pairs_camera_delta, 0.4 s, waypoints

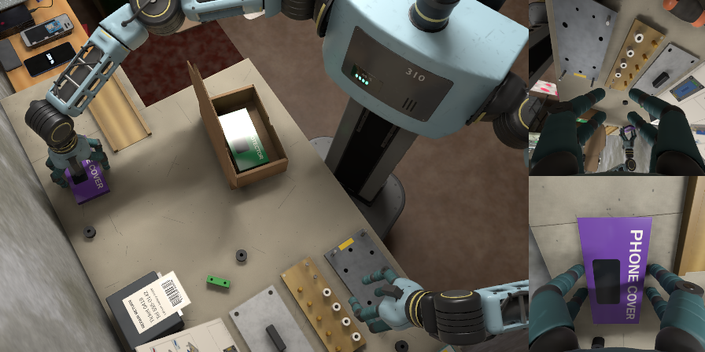R -425 -18 1178, -5 39 92, 88 -41 22, 85, tips 19 -50 131, 19 51 131, -19 50 132, -19 -51 131. L 192 226 940, -43 8 90, -58 74 -34, 30, tips 19 23 131, 19 -23 131, -19 -23 131, -19 23 131. Base. Camera 1114, 5 -39 -92

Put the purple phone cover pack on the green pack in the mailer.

R: position x=+0 y=+0 z=+0 rotation rx=+0.0 ry=+0.0 rz=+0.3 grip=-9 thumb thumb_x=+0 thumb_y=+4 thumb_z=+0 index index_x=+0 index_y=-4 index_z=+0 middle middle_x=+0 middle_y=-4 middle_z=+0 ring ring_x=+0 ring_y=+5 ring_z=+0 | L: position x=+0 y=+0 z=+0 thumb thumb_x=+0 thumb_y=+0 thumb_z=+0 index index_x=+0 index_y=+0 index_z=+0 middle middle_x=+0 middle_y=+0 middle_z=+0 ring ring_x=+0 ring_y=+0 ring_z=+0 | base forward=+0 left=+0 turn_left=+0.0
